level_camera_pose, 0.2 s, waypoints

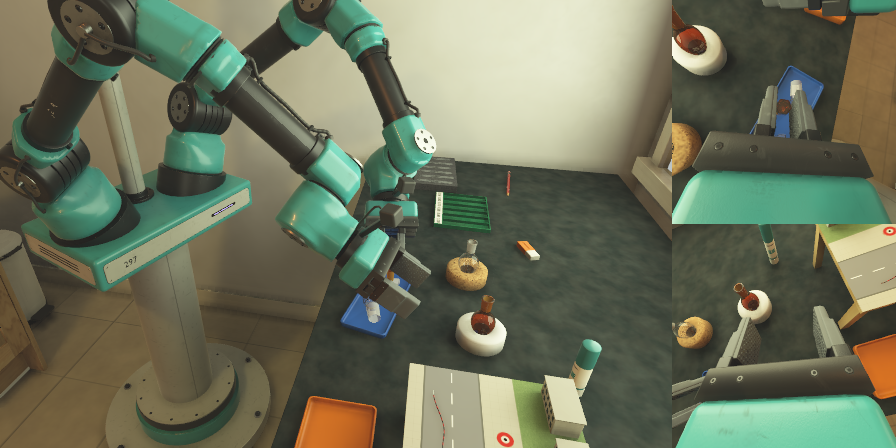R 117 427 531, 82 47 -32, -37 0 -93, 66. L 104 466 672, -2 56 -83, -100 1 3, 18. Camera 565, 0 51 86, 100 -1 0
R529607383582547468463500407066 L526616418498556417400501503018

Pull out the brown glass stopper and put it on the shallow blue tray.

R529607383582547468464500407066 L524624420498557418400501503010
